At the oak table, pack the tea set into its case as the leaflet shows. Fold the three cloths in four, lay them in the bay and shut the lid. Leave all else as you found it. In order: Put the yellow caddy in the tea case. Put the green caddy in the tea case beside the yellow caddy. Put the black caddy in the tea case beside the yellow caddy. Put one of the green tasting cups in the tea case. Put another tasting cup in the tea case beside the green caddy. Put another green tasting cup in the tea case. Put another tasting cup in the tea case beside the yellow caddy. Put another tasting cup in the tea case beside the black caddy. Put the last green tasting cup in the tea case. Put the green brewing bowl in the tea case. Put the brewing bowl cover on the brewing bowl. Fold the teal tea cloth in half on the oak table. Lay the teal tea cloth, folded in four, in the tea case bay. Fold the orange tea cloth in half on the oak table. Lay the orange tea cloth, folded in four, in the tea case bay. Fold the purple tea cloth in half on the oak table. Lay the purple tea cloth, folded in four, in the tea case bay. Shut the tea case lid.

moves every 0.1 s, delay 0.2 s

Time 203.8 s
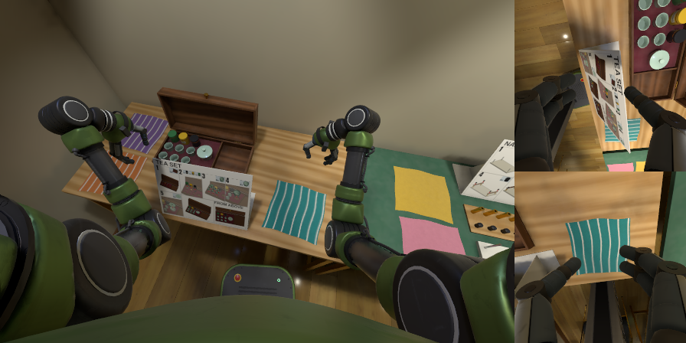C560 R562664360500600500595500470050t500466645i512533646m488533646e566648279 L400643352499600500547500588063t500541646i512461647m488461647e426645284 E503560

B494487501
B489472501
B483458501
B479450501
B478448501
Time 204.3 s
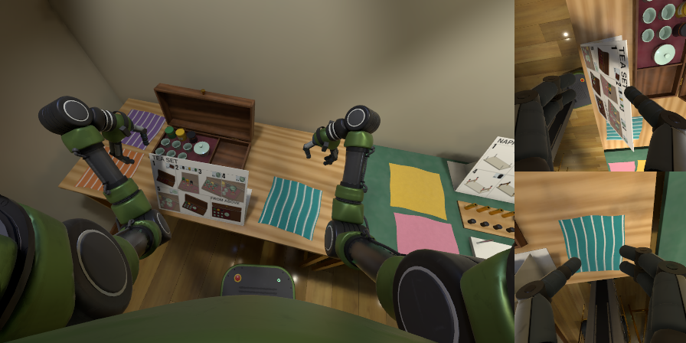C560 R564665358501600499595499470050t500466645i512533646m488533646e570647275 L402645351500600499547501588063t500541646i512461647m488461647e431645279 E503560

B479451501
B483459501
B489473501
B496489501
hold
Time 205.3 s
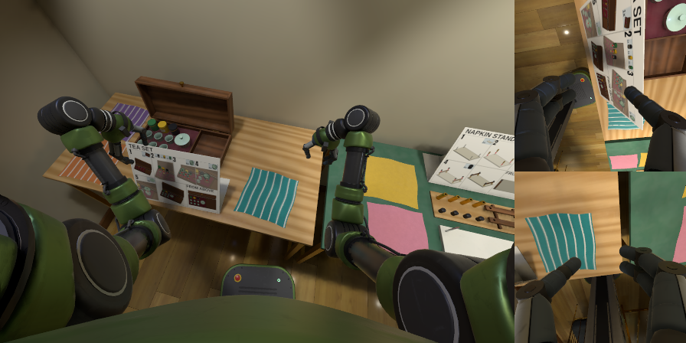C560 R563664358501600500595499470050t500466645i512533646m488533646e568647277 L401644351500600500547500588063t500541646i512461647m488461647e429645281 E503560

hold
hold
hold
hold
hold
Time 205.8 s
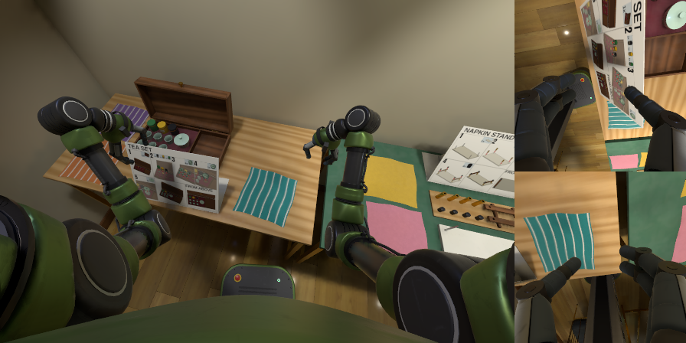C560 R562664359500600500595500470050t500466645i512533646m488533646e566648278 L400643351499600500547500588063t500541646i512461647m488461647e427645282 E503560

R498503500 L511500495501503500500
R494507503 L523502492502507499500t500499500i500501500m500501500
R487513506 L538504488503512498500t500496500i500503500m500503500
R483516508500501500500 L548506485504516497500t500498500i500502500m500502500
R480519509 L554507482504518496500t500495499i500504499m500504499
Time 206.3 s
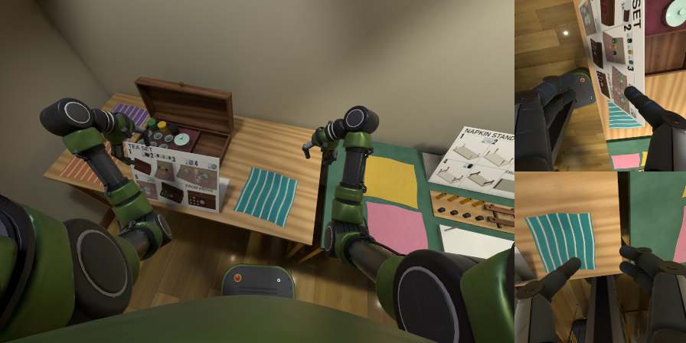C560 R562665359500600500595500470050t500466645i512533646m488533646e566648277 L402643351500600500548500588063t500541646i512461647m488461647e429646280 E503560

R479519510 L556508481504518496500t500499500i500501500m500501500
R479519510 L557507481504519496500t500496500i500503500m500503500
R479519510501501500500 L557507481504519496500t500500501i500501500m500501500
R479519510 L557507482504519495500t500496500i500503500m500503500
R479519511 L557508482504518495500t500499500i500501500m500501500
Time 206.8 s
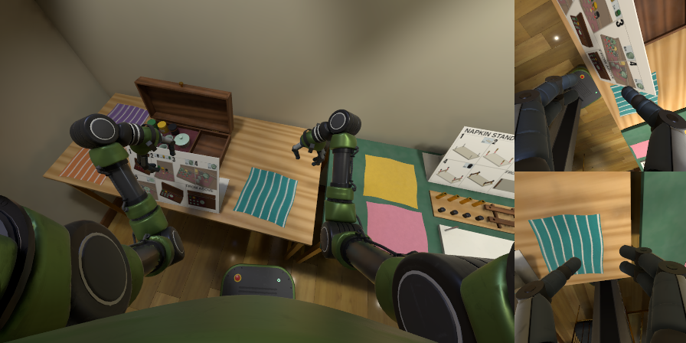C560 R553674364500600499595499469050t500466645i512533646m488533646e563648278 L426647344505600506570492571056t500536645i512464647m488464647e438651270 E503560

R479519511 L556508482504518496500t500496499i500503500m500503500
R479519510 L556509482504519496500t500499500i500501500m500501500
R479519510500501501500 L555513483504519497500t500501500i500501500m500501500
R479520510 L553519486503518498500t500501500
R479520510 L550527490502517500500t500501500
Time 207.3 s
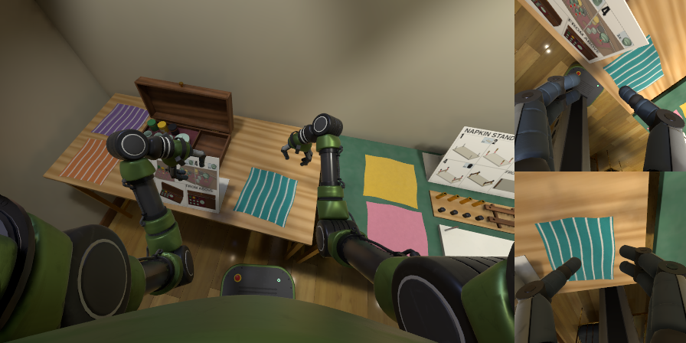C560 R543682369501600500595499469050t500466645i512533646m488533646e560647279 L451650336513599510586484548049t500533645i512467647m488467647e447654259 E503560

R480520509501501500500 L546535493501517501500
R481521509 L543540495500517503500
R483523507 L541542496500516503500
R486525505 L541542496500516504500
R489527503 L541543496500515504500
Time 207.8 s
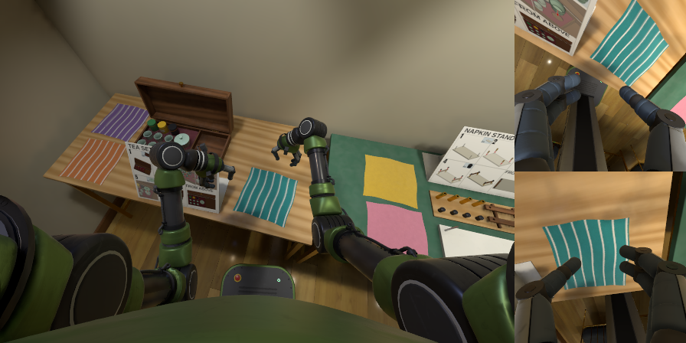C560 R534692374500600500594500467050t500466645i512533646m488533646e557646282 L473663332515599508596484522051t500534645i512467647m488467647e450655249 E503560

R493529501 L541543496500516504500
R494530500 L541543496501516504500
R496530499 L541542496501516503500
R496530499 L540543496500515503500
R496530499 L535546496500514503500
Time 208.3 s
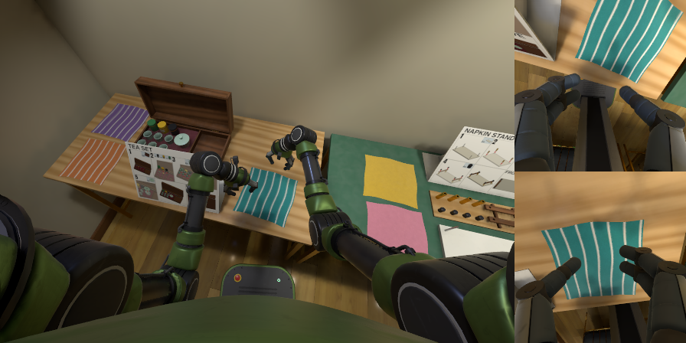C560 R529704375500600500594500467050t500466645i512533646m488533646e556645284 L491682331509599505600491498051t500534645i512467647m488467647e450655248 E503560

R496530499 L528550497499513504500
R496530499 L519554498499511504500
R496530499 L512556499499509503500
R496529499 L507558498499508503500
R496529499 L506557498499508503500
